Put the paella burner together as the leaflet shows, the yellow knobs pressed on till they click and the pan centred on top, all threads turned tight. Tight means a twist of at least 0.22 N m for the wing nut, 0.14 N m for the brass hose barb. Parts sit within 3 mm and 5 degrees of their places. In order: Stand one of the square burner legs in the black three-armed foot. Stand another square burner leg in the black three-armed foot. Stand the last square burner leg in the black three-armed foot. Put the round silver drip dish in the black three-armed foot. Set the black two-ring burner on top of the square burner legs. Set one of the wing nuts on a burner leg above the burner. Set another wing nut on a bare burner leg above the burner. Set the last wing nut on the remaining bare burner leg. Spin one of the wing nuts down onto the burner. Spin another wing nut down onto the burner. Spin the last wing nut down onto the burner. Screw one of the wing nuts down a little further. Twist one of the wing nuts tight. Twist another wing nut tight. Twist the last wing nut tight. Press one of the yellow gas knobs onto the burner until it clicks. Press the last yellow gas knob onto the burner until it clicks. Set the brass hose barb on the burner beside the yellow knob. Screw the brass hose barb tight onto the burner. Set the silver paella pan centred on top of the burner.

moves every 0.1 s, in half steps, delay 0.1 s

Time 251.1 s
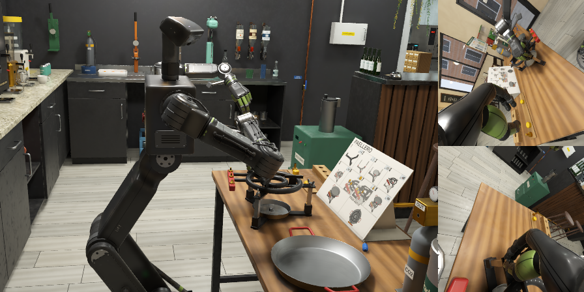C516 R538649673509598485530512595002t515538624i521551624m503560625r488558622l472554610e543613584 L535609760542591504469510594026t516474625i524433625m506433625r490460566l479461560e437568770

R499498502502530494500e498504517
R500500503504544493500i494490495
R502500504504552493500t506532484
R503500503504548493500
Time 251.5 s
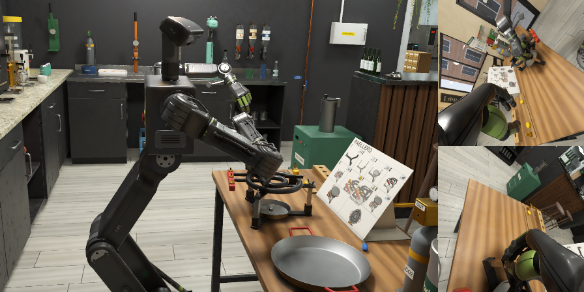C516 R538649674509598485547509588001t513537624i525547623m504560625r487560622l472554610e543614587 L535609760542591504469510594026t516474625i524433625m506433625r490460566l479461560e437568770

R504500501502538494500t509532484i497492496
R503500500501522496500
Rt511533484i499494497r501489496
hold
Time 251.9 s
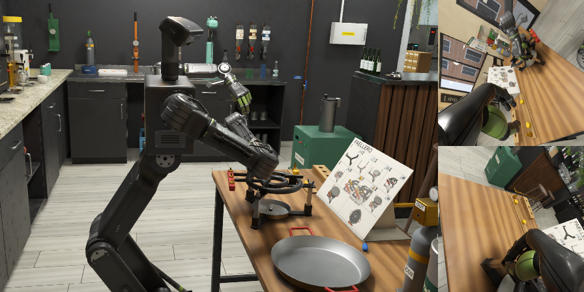C516 R538649675509598485568505573002t510536624i519547623m504560625r487563623l472554610e541617592 L535609760542591504469510594026t516474625i524433625m506433625r490460566l479461560e437568770

Rt512534483i501495497
hold
hold
Rt506518494i499497499m500495498r500494498
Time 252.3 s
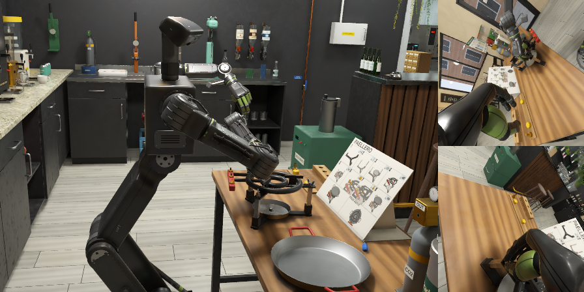C516 R538649675509598485568505573002t511537624i521547623m504560625r487563623l472554610e541617592 L535609760542591504469510594026t516474625i524433625m506433625r490460566l479461560e437568770

Rt499500500i499500500m500499500r500499500
Rt500498500i500502500m500502500r500502500l500502500
Rt500496500i500504500m500504500r500504500l500505500
Rt502491499i500514501m500509499r500511499l499514500
Rt503490499i500516502m500508500r500507499l500513500
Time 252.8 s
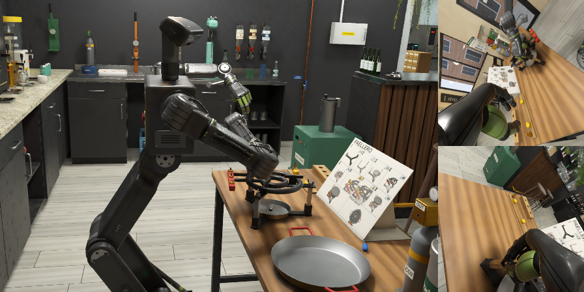C516 R539649675509598485569505572008t511533624i521549623m504562625r487565623l472556610e541617592 L535609760542591504469510594026t516474625i524433625m506433625r490460566l479461560e437568770

Rt503494500i500513502m500503500r500501499
Ri501507501l501505499
R498490499t501501501i500504501
R497478500t501501500
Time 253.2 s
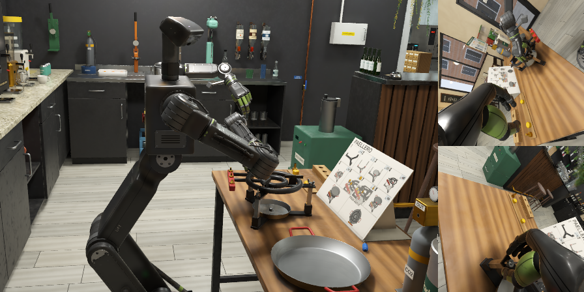C516 R539649675509598485569505572028t514524624i521565625m504569625r487570622l472569609e541617592 L535609760542591504469510594026t516474625i524433625m506433625r490460566l479461560e437568770

R498468499t501501500
R502464494
R508464488
R510470485
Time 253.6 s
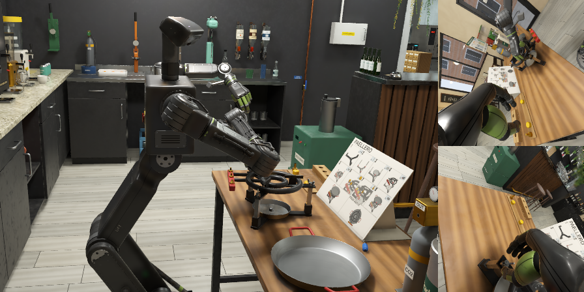C516 R539644675509598485569505572027t515526624i521568625m504568625r487569622l472571609e542615593 L535609760542591504469510594026t516474625i524433625m506433625r490460566l479461560e437568770

R509480487
R504490493
hold
hold
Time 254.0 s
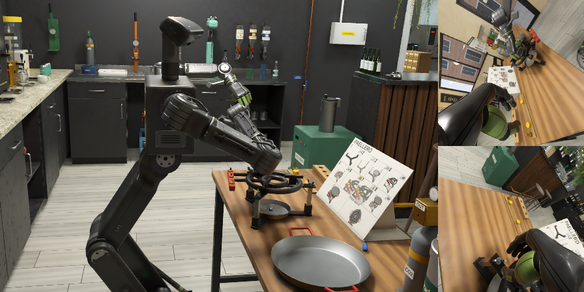C516 R541639672509598485569505572027t515526624i521568625m504568625r487569622l472571609e543613592 L535609760542591504469510594026t516474625i524433625m506433625r490460566l479461560e437568770

hold
B500501500
B499506500
B498512500
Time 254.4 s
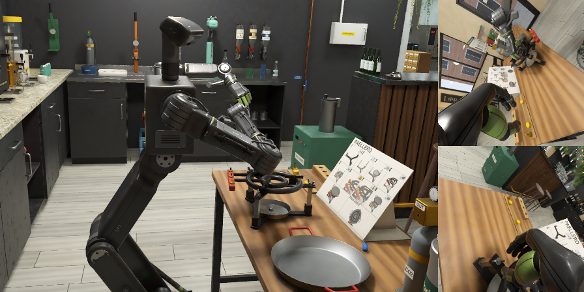C516 R541639673509598485569505572027t515526624i521568625m504568625r487569622l472571609e543613592 L535609760542591504469510594026t516474625i524433625m506433625r490460566l479461560e437568770

B498519500
B497525500
B496532500
B496537500
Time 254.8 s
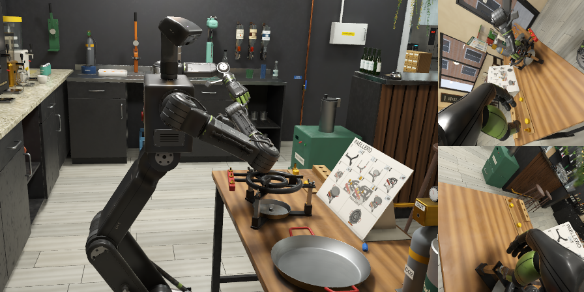C516 R539639679509598485569505572027t515526624i521568625m504568625r487569622l472571609e541613600 L533608767542591504469510594026t516474625i524433625m506433625r490460566l479461560e434568777

B496542500
B495546500
B494550500
B494553500
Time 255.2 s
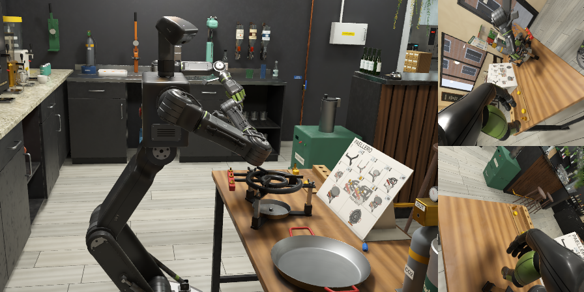C516 R534639697509598485569505572027t515526624i521568625m504568625r487569622l472571609e536613617 L528609784542591504469510594026t516474625i524433625m506433625r490460566l479461560e430568794

B493556500
B493558500
B493559500
B493559501
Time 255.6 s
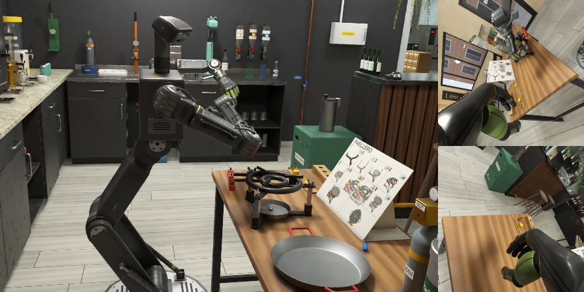C516 R527639720509598485569505572027t515526624i521568625m504568625r487569622l472571609e529613639 L521609807542591504469510594026t516474625i524433625m506433625r490460566l479461560e423568817

B493560500
B494558500
B494555500
B494553500
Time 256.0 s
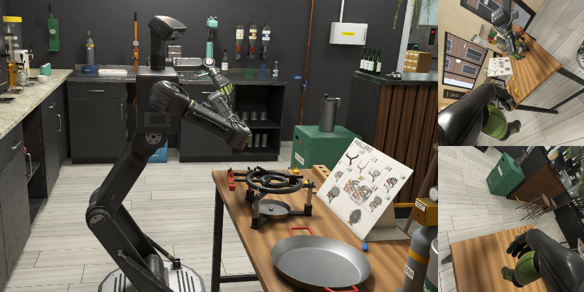C516 R519639748509598485569505572027t515526624i521568625m504568625r487569622l472571609e520613669 L513609835542591504469511594026t516474625i524433625m506433625r490460566l479461560e414568847

B494551500
B494547500
B495542500
B496537500
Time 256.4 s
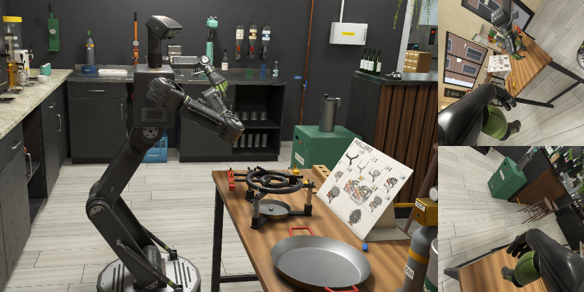C516 R514639765509598485569505572027t515526624i521568625m504568625r487569622l472571609e516613684 L507609853542591504469510594026t516474625i524433625m506433625r490460566l479461560e409568863

B496531501
B497525500
B498519500
B499513500
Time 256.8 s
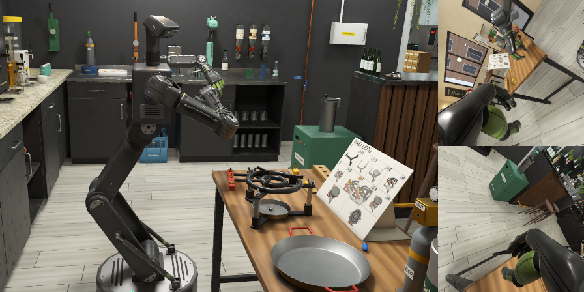C516 R510639779509598485569505572027t515526624i521568625m504568625r487569622l472571609e512613698 L503609867542591504469511594026t516474625i524433625m506433625r490460566l479461560e405568876

B499506500
hold
hold
hold
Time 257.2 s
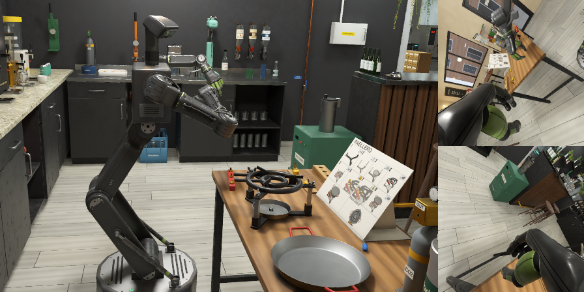C516 R509639782509598485569505572027t515526624i521568625m504568625r487569622l472571609e511613701 L502609870542591504469510594026t516474625i524433625m506433625r490460566l479461560e404568879

hold
hold
hold
hold
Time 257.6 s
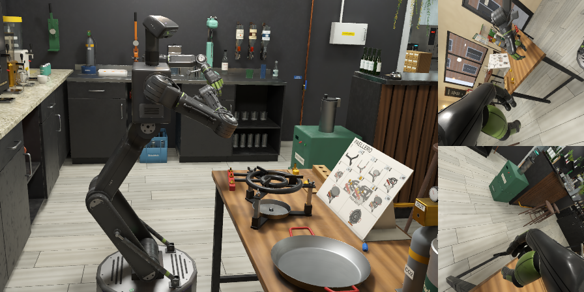C516 R509639782509598485569505572027t515526624i521568625m504568625r487569622l472571609e511613701 L502609870542591504469510594026t516474625i524433625m506433625r490460566l479461560e404568879

R498498496
hold
Rt500499500i500501500m500501500
R512494486503502497500
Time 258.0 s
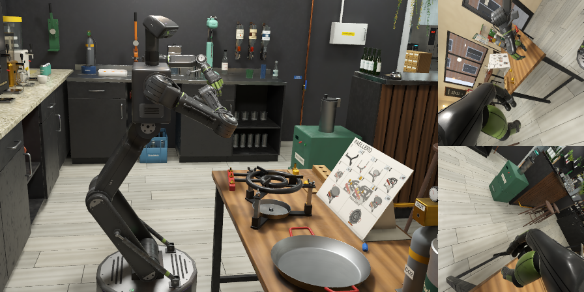C516 R509639782509598485569505572027t515526624i521568625m504568625r487569622l472571609e511613701 L502609870542591504469510594026t516474625i524433625m506433625r490460566l479461560e404568879

R528488471507508495500
R550480445511514494500
R567476426513518490500
R577472413516520487500
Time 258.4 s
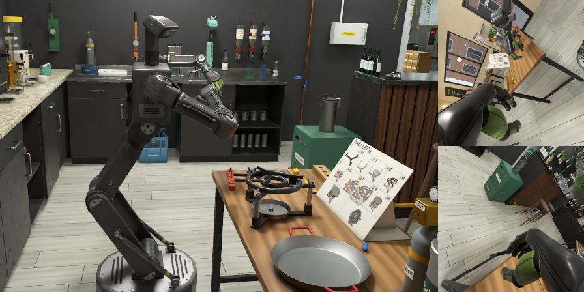C516 R515637776511599489573500568029t515525624i521569625m504569625r487569622l472571609e511613694 L502609870542591504469510594026t516474625i524433625m506433625r490460566l479461560e404568879

R581472409517520486500
R581474403517522486500e478486391
R579476399516522487500e471482393
R573478397515522486500e463484402
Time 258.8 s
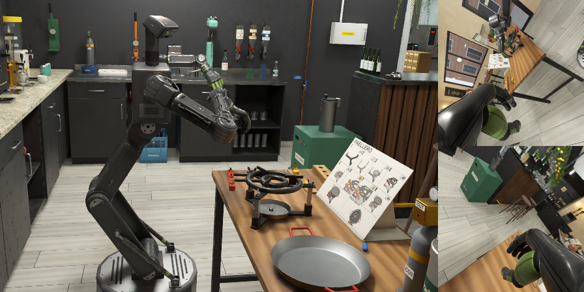C516 R535631755521598500583482554029t515525624i521569625m504569625r487569622l472571609e507610665 L502609869542591504469510594026t516474625i524433625m506433625r490460566l479461560e404568879

R570480394513522485500e455484405
R563482390512522486500
R557486385510522488500
R548490380508522491500
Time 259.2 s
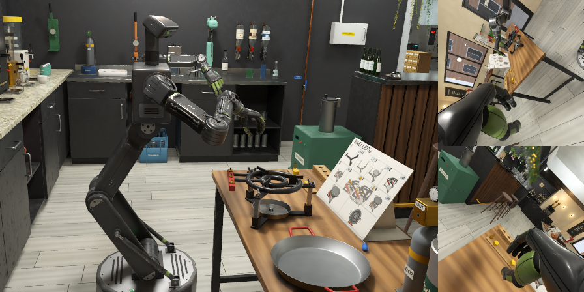C516 R548627736530595504587471540029t515525624i521569625m504569625r487569622l472571609e499607650 L502608870542591504469510594026t516474625i524433625m506433625r490460566l479461560e404567879

R543492376507522492500
R533492376505522494500
R528492373505522497500e434452435
R519494374506522502500e435444441
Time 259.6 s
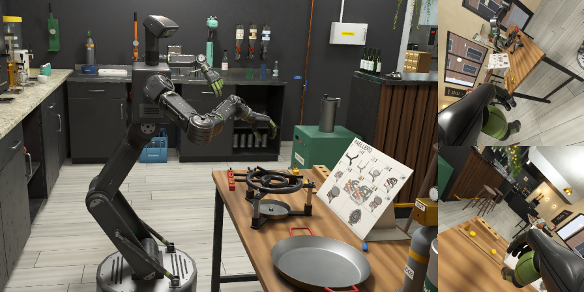C516 R558626710536593504590464524029t515525624i521569625m504569625r487569622l472571609e485601633 L502609870542591504469510594026t516474625i524433625m506433625r490460566l479461560e404568879

R514494370506522505500
R508496372506520508500
R500496371505520510500
R492498372505522512500
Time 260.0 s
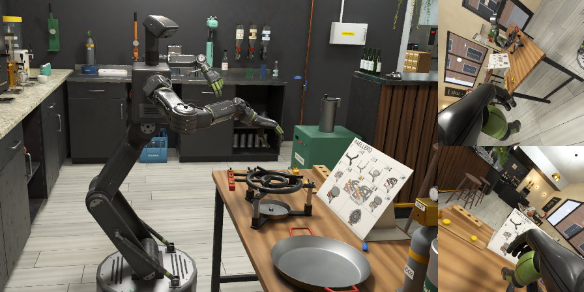C516 R561625683533594503594467508029t515525624i521569625m504569625r487569622l472571609e471589622 L502609869542591504469510594026t516474625i524433625m506433625r490460566l479461560e405568879

R485500371507522514500
R478504373508520512500
R472506373510520513500
R465510378512520513500
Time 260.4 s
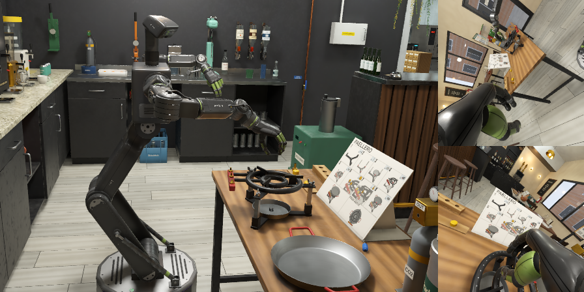C516 R559626655524597503597476492029t515525624i521569625m504569625r487569622l472571609e457576617 L502609869542591504469510594026t516474625i524433625m506433625r490460566l479461560e405568879

R460512378512520513500e450456497
R454514379512522513500e457460500
R453514380512522513500e466466503
R457522397510518513500
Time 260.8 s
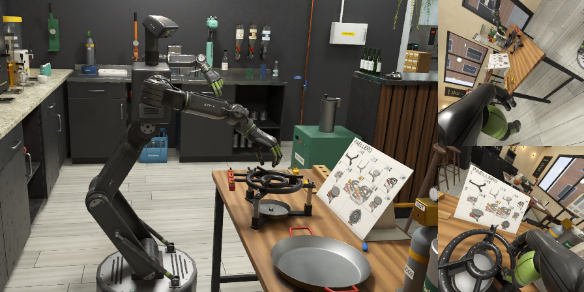C516 R550628629516598509596487475029t515525624i521569625m504569625r487569622l472571609e447566616 L502609869542591504469510594026t516474625i524433625m506433625r490460566l479461560e405568879

R465528415509514511500
R477536444508510507500
R488540471
R495532490500502503500
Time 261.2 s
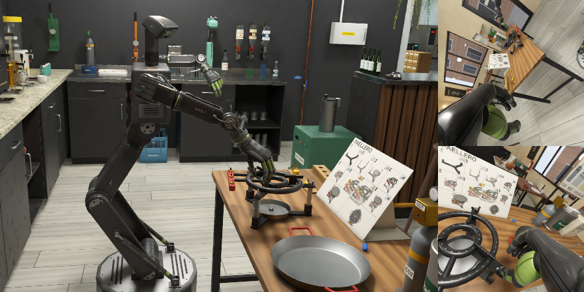C516 R542636610509598515593497464029t515525624i521569625m504569625r487569622l472571609e444564616 L502608869542591504469510594026t516474625i524433625m506433625r490460566l479461560e405568879

R498514499
hold
hold
hold
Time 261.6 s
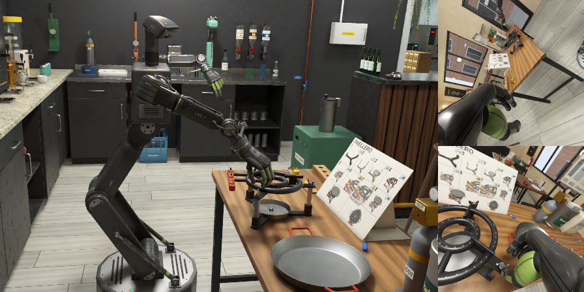C516 R542639610508598515593498464029t515525624i521569625m504569625r487569622l472571609e445564616 L502608869542591504469510594026t516474625i524433625m506433625r490460566l479461560e405568879

hold
hold
R500498503
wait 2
R499510507
